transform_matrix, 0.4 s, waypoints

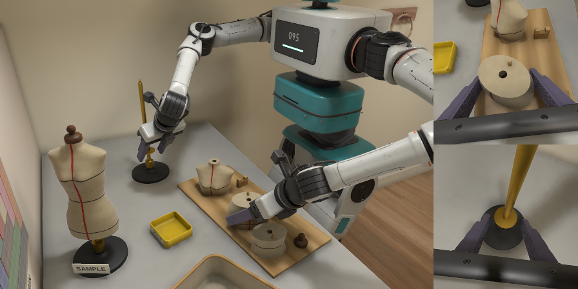R 569 -122 82, 17 -57 -80, -96 -29 0, 64. L 403 212 39, 20 -68 -71, -96 -28 0, 97. Base. Camera 748 808 604, -36 -81 -47, -91 41 -1
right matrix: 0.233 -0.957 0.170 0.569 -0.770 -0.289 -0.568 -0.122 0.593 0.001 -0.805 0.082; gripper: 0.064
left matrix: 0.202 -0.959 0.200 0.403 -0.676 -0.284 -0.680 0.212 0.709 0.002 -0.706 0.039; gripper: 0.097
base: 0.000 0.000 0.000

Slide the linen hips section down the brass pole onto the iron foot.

right matrix: 0.212 -0.963 0.163 0.516 -0.764 -0.268 -0.587 -0.106 0.609 0.000 -0.793 0.115
left matrix: 0.201 -0.959 0.199 0.408 -0.677 -0.282 -0.680 0.195 0.708 0.002 -0.706 0.084; gripper: 0.087
